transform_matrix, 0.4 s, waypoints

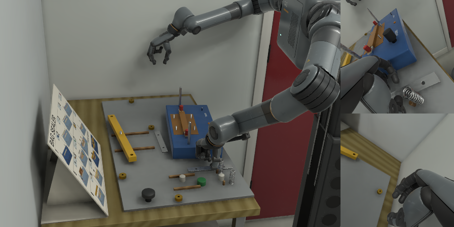R 559 -401 209, 0 0 -100, 100 -1 0, 30, tips 16 24 123, 26 70 125, 6 69 125, -13 40 67. L 388 163 28, -1 1 -100, -31 95 1, 13, tips 17 -25 108, 26 -67 109, 6 -44 75, -13 -40 66. Base. Camera 591 1430 840, -4 -90 -44, -100 3 3
right matrix: 0.006 1.000 -0.002 0.559 1.000 -0.006 -0.001 -0.401 -0.001 -0.002 -1.000 0.209; gripper: 0.030; thumb: 0.016 0.024 0.123; index: 0.026 0.070 0.125; middle: 0.006 0.069 0.125; ring: -0.013 0.040 0.067
left matrix: -0.949 -0.314 -0.008 0.388 -0.314 0.949 0.007 0.163 0.006 0.010 -1.000 0.028; gripper: 0.013; thumb: 0.017 -0.025 0.108; index: 0.026 -0.067 0.109; middle: 0.006 -0.044 0.075; ring: -0.013 -0.040 0.066
base: 0.000 0.000 0.000

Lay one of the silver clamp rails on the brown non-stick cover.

right gripper: 0.029
left matrix: -0.949 -0.314 -0.006 0.388 -0.314 0.949 0.007 0.163 0.003 0.009 -1.000 0.012; thumb: 0.017 -0.026 0.108; index: 0.025 -0.068 0.109; ring: -0.013 -0.040 0.067
